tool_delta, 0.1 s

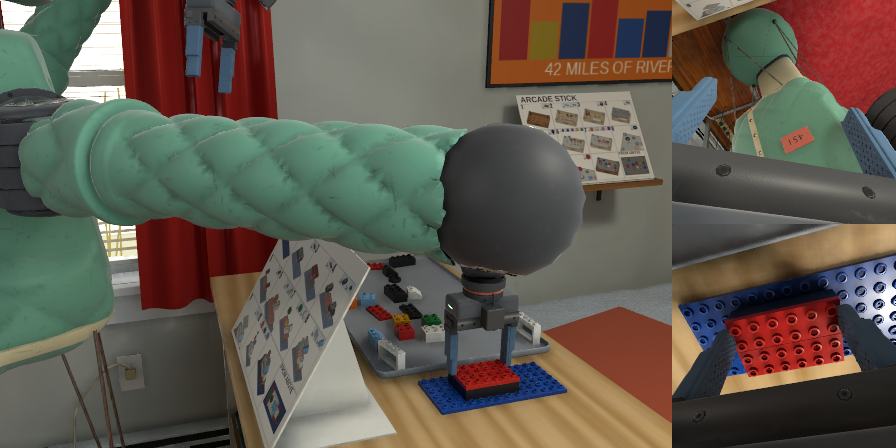R 230 492 908, 0 100 0, 96 0 27, 88. L -202 27 994, -9 97 -24, -21 -26 -94, 110. Base. Camera 1336, 0 27 96, 100 2 0

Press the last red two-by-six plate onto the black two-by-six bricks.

R500499500500500500490 L498501499500500500500 B500500500
